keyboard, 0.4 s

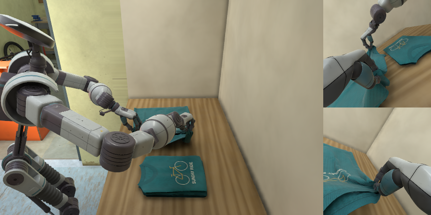R 143 833 1239, 24 93 29, 58 -38 73, 0, tips 23 53 151, 29 73 154, 6 71 153. L -184 854 1272, 25 97 -4, -96 25 12, 0, tips 23 -53 150, 29 -74 154, 7 -72 154. Base. Camera 994, -1 48 88, 100 1 0

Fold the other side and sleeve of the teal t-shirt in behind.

R> f51 s50 k3 e2 j2 L> f46 s49 i1 e3 j3
